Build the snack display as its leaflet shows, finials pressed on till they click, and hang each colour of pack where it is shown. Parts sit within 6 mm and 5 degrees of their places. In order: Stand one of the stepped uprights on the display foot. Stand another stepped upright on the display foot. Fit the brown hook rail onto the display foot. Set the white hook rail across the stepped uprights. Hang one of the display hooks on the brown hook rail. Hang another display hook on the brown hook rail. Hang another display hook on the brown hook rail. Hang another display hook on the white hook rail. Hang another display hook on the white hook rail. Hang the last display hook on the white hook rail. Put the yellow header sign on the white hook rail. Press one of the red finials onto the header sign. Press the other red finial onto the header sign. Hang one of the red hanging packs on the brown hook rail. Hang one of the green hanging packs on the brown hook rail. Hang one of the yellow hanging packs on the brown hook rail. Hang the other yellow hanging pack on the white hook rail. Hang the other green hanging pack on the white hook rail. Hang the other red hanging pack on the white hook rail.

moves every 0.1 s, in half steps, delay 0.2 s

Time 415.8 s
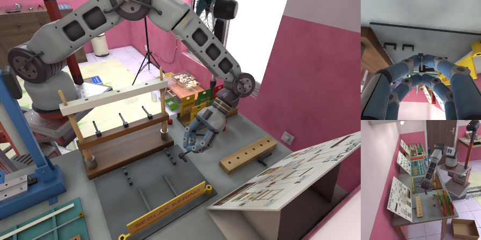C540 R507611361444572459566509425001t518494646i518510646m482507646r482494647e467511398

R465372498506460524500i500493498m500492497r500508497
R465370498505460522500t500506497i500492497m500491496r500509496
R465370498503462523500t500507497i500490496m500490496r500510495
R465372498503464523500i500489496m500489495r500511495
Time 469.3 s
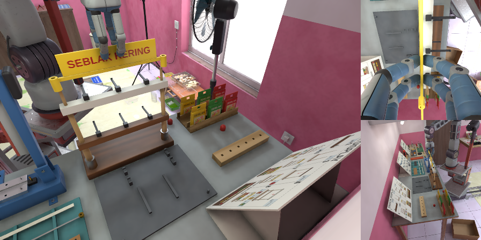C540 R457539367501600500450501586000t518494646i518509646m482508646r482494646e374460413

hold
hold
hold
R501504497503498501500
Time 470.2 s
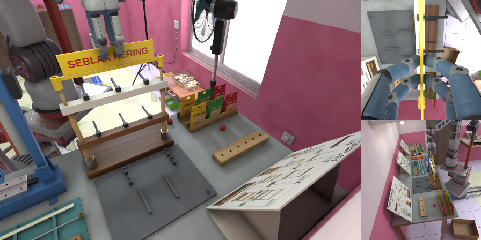C540 R456542369500600502449498586000t518494646i518509646m482508646r482494646e375460413

hold
hold
R500500500
hold
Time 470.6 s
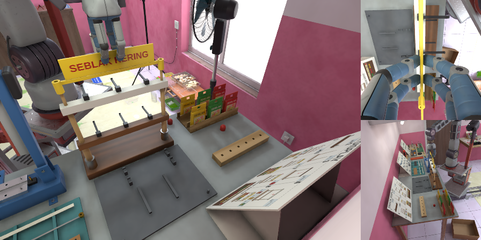C540 R456544369500600502448498585000t518494646i518509646m482508646r482494646e376460412

hold
R500522500
R500544500t500512494i500480489r500517491
R500550500
R498538501
R500520500
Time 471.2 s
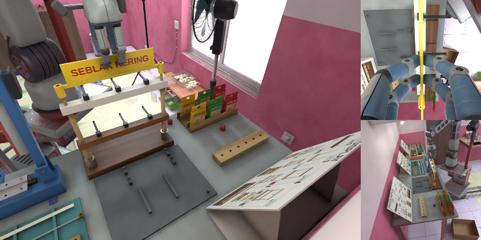C540 R456549369499600502448498585000t518494646i518508646m482508646r482494646e378460411

R500508500
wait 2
R500500500t500506497i500490495m500490495r500509496
Rt500501500i500499500m500499500r500501500
R500498500t500499500i500501500m500501500r500499500
hold
R500498500500502500500t500499499i500500499m500500499r500499499
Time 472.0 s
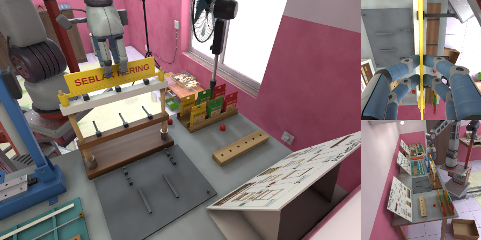C540 R456553369500600502448498585001t518493647i518510646m482509647r482492646e378460411

R500494500i500501499m500501499
R501478502500500500500t500495500i500505500m500505500r500495500
R501460506t500491500i500509500m500509500r500492500
R502448517498498501500i500507501m500507501
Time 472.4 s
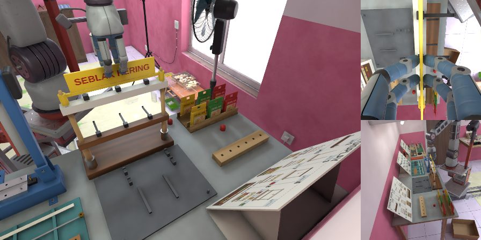C540 R456552369500600502449498586003t518491646i518511646m482510646r482491646e378460411

R502446533498498501500t500498500i500501500m500501500r500498500
R503460557498496501500t500498500i500502500m500501500r500497500
R505480577498494501500t500495500i500505500m500504500r500494500
R507512594499494503500t500493500i500507500m500507500r500492500
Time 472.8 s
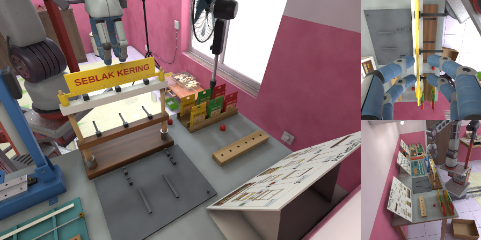C540 R456542373499600501447499585017t518484646i518517646m482517646r482484646e373460414

R512538603499496503500i500505500
R521560602499496503500
R527574597500496500500
R533584587500496500500
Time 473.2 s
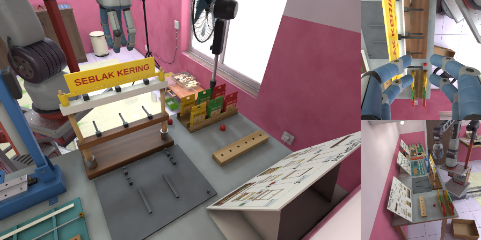C540 R458545392498600499445499583030t518477646i518523646m482523646r482477646e371460413

R537590578500496500500
R543598563501494502500
R546606548
R547612529500496500500
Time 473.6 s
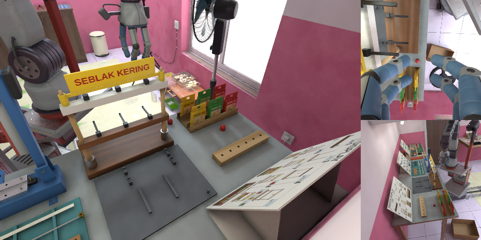C540 R465562409497600498442500581030t518477646i518524646m482523646r482476646e384460412

R548616517
R549620507500496500500
R549620503500496500500
R546618500500496500500
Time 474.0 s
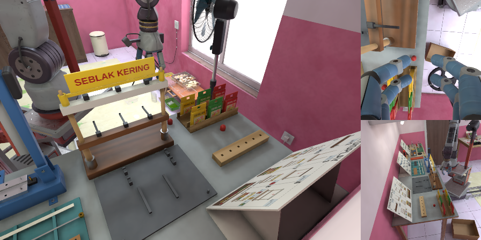C540 R474584415496600497440499580031t518477646i518524646m482523646r482476646e406464413

R540612499499496498500
R532604496498496501500
R522592495498496501500
R512582493498496501500
